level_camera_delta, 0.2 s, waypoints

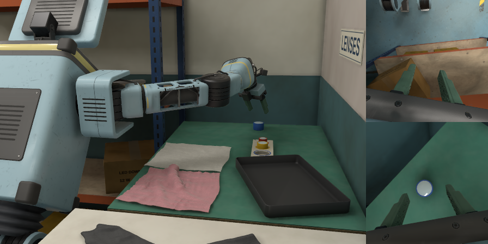R 308 350 1562, 36 87 33, 67 0 -74, 72. L -492 315 1489, -1 100 -1, -85 0 52, 45. Base. Camera 1245, -1 25 97, 100 2 0

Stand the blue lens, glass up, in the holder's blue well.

R503499518501500499500 L500498500500500500500 B500500500
